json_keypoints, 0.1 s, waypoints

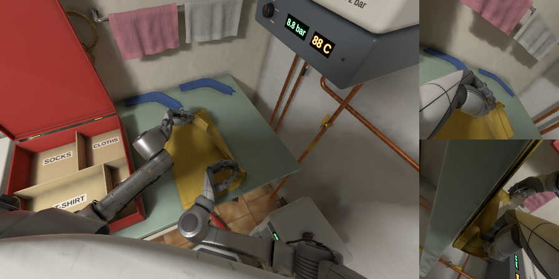R 443 11 72, 65 -76 3, 76 65 2, 0, tips 18 47 131, 24 62 135, 6 62 134, -11 59 131. L 616 223 97, 59 -70 -41, -74 -67 7, 0, tips 19 -50 132, 25 -63 136, 6 -55 133, -11 -54 131. Base. Head 14 54. Camera 123 20 688, 56 14 -82, 25 -97 0
{"right": {"points": [365.4, 102.3, 67.9, 435.3, 4.3, 71.5, 450.5, 17.2, 71.8], "thumb": [18.2, 46.9, 131.2], "index": [24.2, 61.9, 134.7], "middle": [5.8, 62.2, 134.3], "ring": [-11.3, 58.5, 131.3]}, "left": {"points": [545.4, 306.7, 145.5, 609.1, 216.5, 97.4, 623.8, 229.9, 96.0], "thumb": [18.6, -49.8, 132.1], "index": [24.9, -62.6, 136.0], "middle": [5.8, -55.2, 133.1], "ring": [-10.9, -54.0, 131.1]}, "base": [0.0, 0.0, 0.000], "head": [0.251, 0.951]}

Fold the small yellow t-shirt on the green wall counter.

{"right": {"points": [365.0, 101.8, 69.2, 435.0, 3.9, 71.2, 450.2, 16.8, 71.5], "thumb": [18.3, 57.4, 126.9], "index": [23.1, 52.3, 131.2], "middle": [5.7, 57.5, 132.3], "ring": [-11.3, 59.4, 131.3]}, "left": {"points": [546.6, 304.8, 147.3, 609.7, 215.1, 97.6, 624.5, 228.5, 96.2], "thumb": [19.5, -63.0, 125.9], "index": [22.5, -49.2, 130.5], "middle": [5.8, -53.9, 132.4], "ring": [-11.0, -54.9, 131.1]}, "base": [-0.3, -0.5, -0.001], "head": [0.247, 0.943]}
